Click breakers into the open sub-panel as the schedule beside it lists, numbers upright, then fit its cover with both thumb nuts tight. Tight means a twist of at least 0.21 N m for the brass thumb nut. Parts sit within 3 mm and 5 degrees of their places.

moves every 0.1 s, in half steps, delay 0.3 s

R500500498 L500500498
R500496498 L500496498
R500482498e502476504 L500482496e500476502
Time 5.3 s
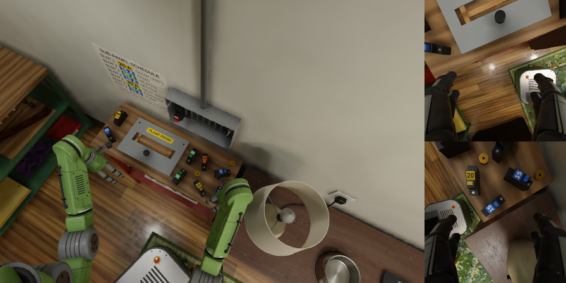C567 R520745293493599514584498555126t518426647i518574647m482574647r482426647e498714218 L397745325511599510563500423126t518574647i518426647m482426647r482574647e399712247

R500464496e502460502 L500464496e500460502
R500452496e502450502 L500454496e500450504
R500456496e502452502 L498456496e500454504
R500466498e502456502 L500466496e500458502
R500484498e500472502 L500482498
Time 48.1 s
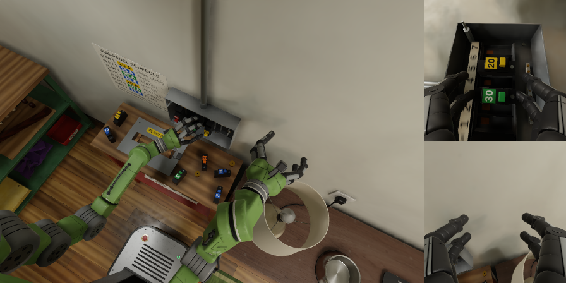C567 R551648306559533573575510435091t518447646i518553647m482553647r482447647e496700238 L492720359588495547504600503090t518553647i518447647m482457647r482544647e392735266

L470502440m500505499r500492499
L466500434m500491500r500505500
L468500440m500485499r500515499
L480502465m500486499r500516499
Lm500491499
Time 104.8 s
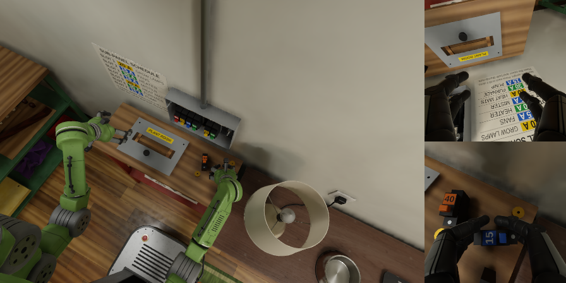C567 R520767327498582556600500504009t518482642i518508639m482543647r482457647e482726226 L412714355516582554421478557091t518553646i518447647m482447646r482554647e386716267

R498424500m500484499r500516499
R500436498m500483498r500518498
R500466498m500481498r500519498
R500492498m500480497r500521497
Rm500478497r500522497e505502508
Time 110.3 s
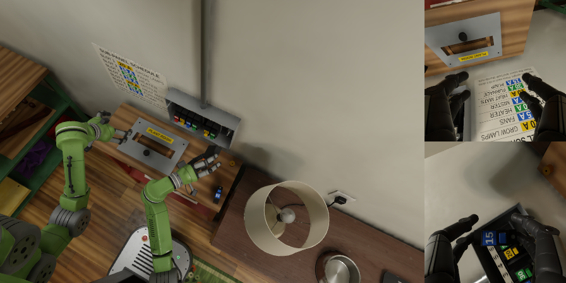C567 R506721324583513554465588532055t518464647i518535647m482543647r482457647e466732216 L412714355516582554421478557091t518553646i518447647m482447647r482554647e386716268

R505498516470504468500
R507498514477504476500
hold
hold
hold
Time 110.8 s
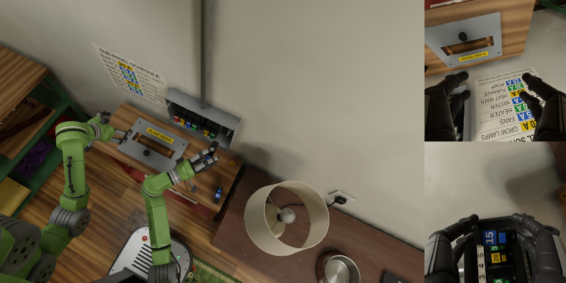C567 R507720327587502549495600504055t518464647i518535647m482543647r482457647e465731221 L412714355516582554421478557091t518553646i518447647m482447647r482554647e386716267

hold
hold
hold
R500500496
hold
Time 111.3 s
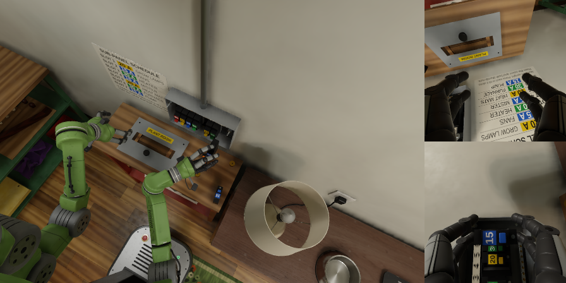C567 R507720328588500548500600500055t518464647i518535647m482543647r482457647e465731223 L412713355516582554421478557091t518553646i518447647m482447647r482554647e386716267

hold
R500502500
R505502510502500498500
R515502523504502496500
R522502535
R525502546
R525500548
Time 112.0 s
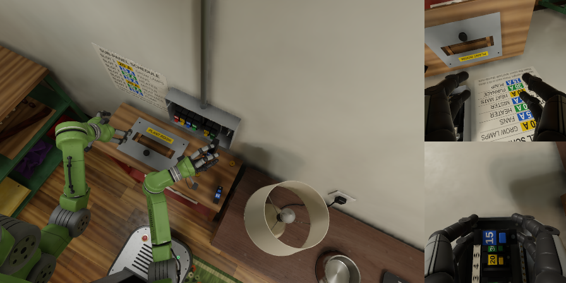C567 R508720330588499548501600501055t518464647i518535647m482543647r482457647e465731223 L412713355516582554421478557091t518553646i518447647m482447647r482554647e386716267

R521502539
R516500531
R513500523
R511500517
R511500515m500455487
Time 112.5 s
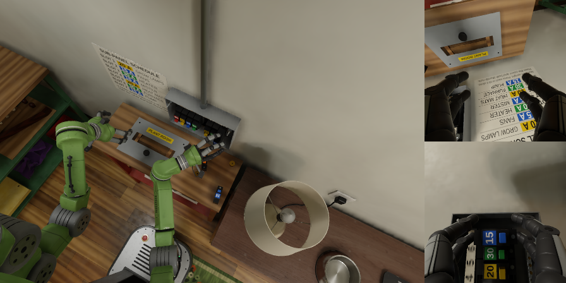C567 R514720340588498547501600501055t518464647i518535647m482543647r482457647e465728234 L412714356516582554421478557091t518553646i518447647m482447647r482554647e386716267

R511500517
R513500517
R515500521
R519500523
R515500519
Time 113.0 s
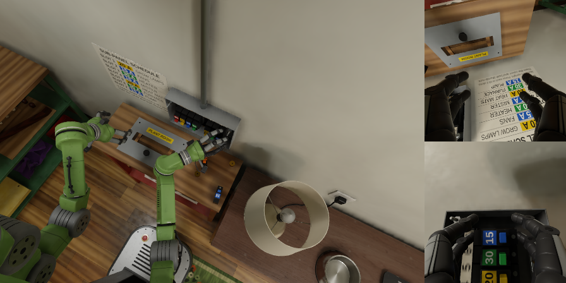C567 R516720345588498547502600501055t518464647i518535647m482543647r482458647e466726239 L411713355516582554421478557091t518553646i518447647m482447647r482554647e386716267

hold
hold
hold
R509502511t500492500i500508500m500461491r500537491
R506502504t500487500i500514500m500466494r500532494
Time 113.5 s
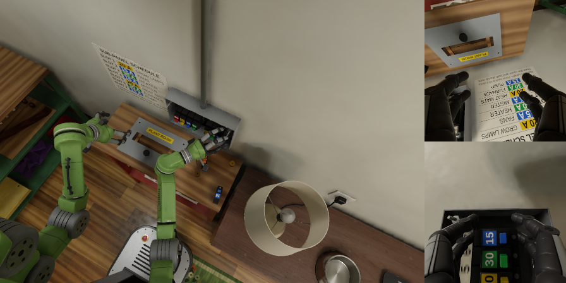C567 R517720347588498547501600501055t518464647i518535647m482543646r482458646e466726241 L411713354516582555421478557091t518553646i518447647m482447647r482554647e386716268

R504502502t500484500i500517500m500472496r500526496
R502502498m500473497r500524497
R500502496m500475498r500523498
R500502496m500477498r500521498
R498500496m500479498r500519498
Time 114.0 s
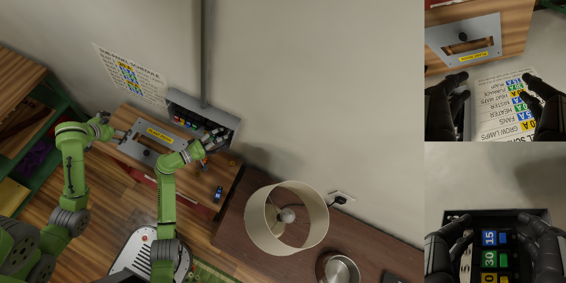C567 R517720347588498548501600501084t518450647i518550647m482543646r482457647e466726240 L412713355516582554421478557091t518553646i518447647m482447647r482554647e386716268

Rm500482499r500518499
Rm500484499r500516499
R498500494m500485499r500514499
R495502486m500487500r500512499
R488502475m500489500r500510499
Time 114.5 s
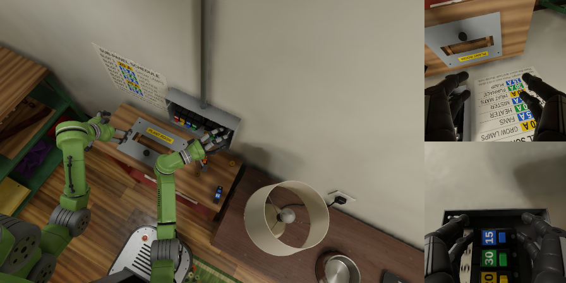C567 R517720346588498547501600501091t518447647i518553647m482543647r482457647e466726240 L412714356516582554421478557091t518553646i518447647m482447646r482554647e386716268

R479500455m500491500r500508500
R470500438m500492499r500506499
R466500434m500503500r500494500
R470502438m500514500r500486500
R483504461m500516500r500486500
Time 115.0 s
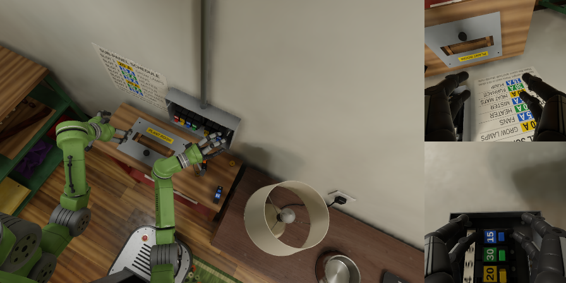C567 R514720341588499547501600501091t518447647i518553647m482537648r482462647e466728235 L412714356516582554421478557091t518553646i518447647m482447647r482554647e386716267

Rm500511499r500490499
Rm500506499
hold
R498500496498502500500
R495500488488504503500
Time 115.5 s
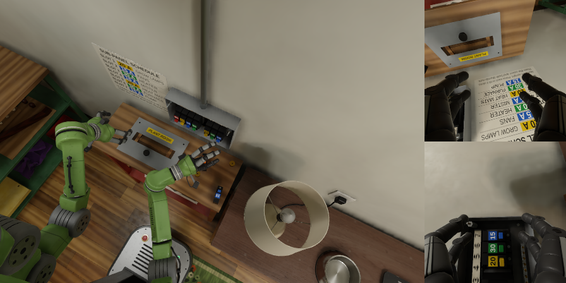C567 R509720331588498547501600501091t518447647i518553647m482552647r482448647e465730225 L412714355516582554421478557091t518553646i518447647m482447647r482554647e386716268

R491502481473508508500
R491506477465510512500
R492508475465510512500
R496510474465508512500
R500512470465508512500
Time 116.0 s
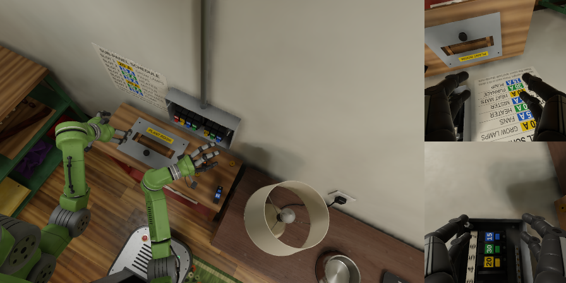C567 R508720328590507543497599489091t518447647i518554647m482553647r482446646e465730226 L412713355516582554421478557091t518553646i518447647m482447647r482554647e386716267

R504516468465508514500
R506518466465506514500
R508520466465504514500
R510520465465504516500
R512522465465502516500
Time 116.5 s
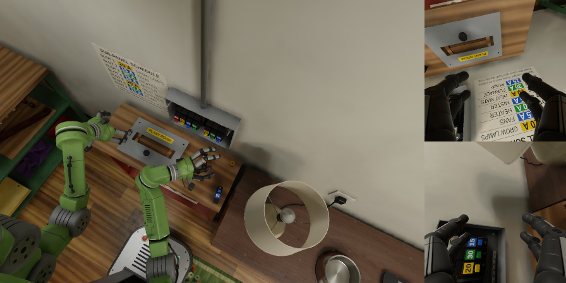C567 R507724321590529531485590459091t518447647i518554647m482553647r482446646e464727228 L412714355516582554421478557091t518553646i518447647m482447646r482554647e386716268

R514526465465502518500
R514528465467500518500
R514528467467500518500
R516530467467498518500
R516532469467498520500
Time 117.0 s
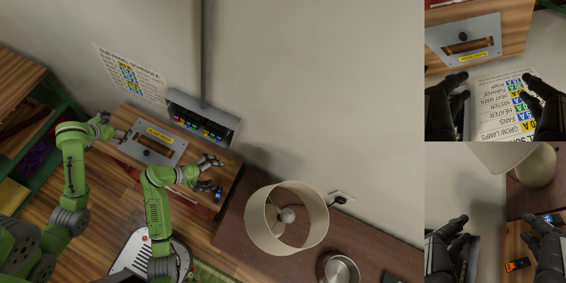C567 R510731312585550517473569433091t518447647i518554647m482553647r482446646e465725228 L412714355516582554421478557091t518553646i518447647m482447646r482554647e386716267

R516534471468496522500
R516532473470496522500
R516534475470494522500
R515534479470494522500
R513536483470494524500
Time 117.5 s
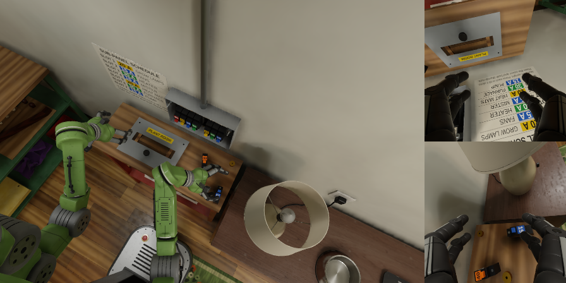C567 R514739304575567502466541415091t518447647i518554647m482553647r482446646e468723229 L412714355516582554421478557091t518553646i518447647m482447647r482554647e386716267

R513536487472492524500
R511540491476492523500
R511544493479494521500
R506530496487496513500
hold
